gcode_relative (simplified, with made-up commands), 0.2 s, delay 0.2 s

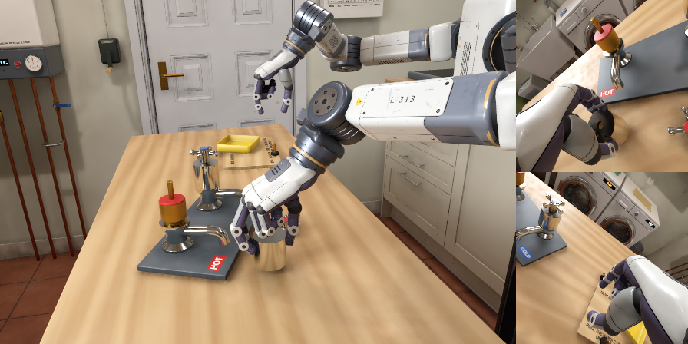R 542 5 172, 0 0 -100, 93 36 0, 25, tips 15 19 124, 15 75 126, 7 44 74, -10 40 66, -21 40 59. L 463 413 50, 0 0 -100, -90 -43 0, 45, tips 16 -16 124, 24 -76 125, 6 -76 125, -10 -43 56, -22 -42 51. Base. Camera 335 944 368, 24 -91 -35, -97 -24 -4

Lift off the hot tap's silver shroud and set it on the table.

T2 G91 G1 X0.0 Y0.0 Z0.0 A0.0 B0.0 C0.0 S30.4
